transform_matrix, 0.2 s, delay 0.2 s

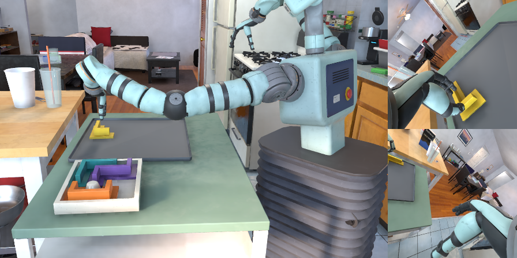R 341 47 1191, 0 0 -100, 100 0 0, 81, tips 13 -10 103, 18 89 104, 3 90 105. L 555 552 969, -1 -1 -100, -80 60 0, 30, tips 13 -18 104, 18 -61 105, 4 -61 105. Base. Camera -474 1172 1345, 64 -68 -34, -72 -69 2
right matrix: 0.000 1.000 -0.003 0.341 1.000 0.000 -0.002 0.047 -0.002 -0.003 -1.000 1.191; gripper: 0.081; thumb: 0.013 -0.010 0.103; index: 0.018 0.089 0.104; middle: 0.003 0.090 0.105
left matrix: -0.601 -0.799 -0.009 0.555 -0.799 0.601 -0.005 0.552 0.009 0.004 -1.000 0.969; gripper: 0.030; thumb: 0.013 -0.018 0.104; index: 0.018 -0.061 0.105; middle: 0.004 -0.061 0.105
base: 0.000 0.000 0.000

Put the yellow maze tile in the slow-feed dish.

right matrix: -0.001 1.000 -0.002 0.339 1.000 0.001 -0.002 0.047 -0.002 -0.002 -1.000 1.192
left matrix: -0.618 -0.786 0.000 0.558 -0.786 0.618 -0.001 0.550 0.000 -0.001 -1.000 0.957
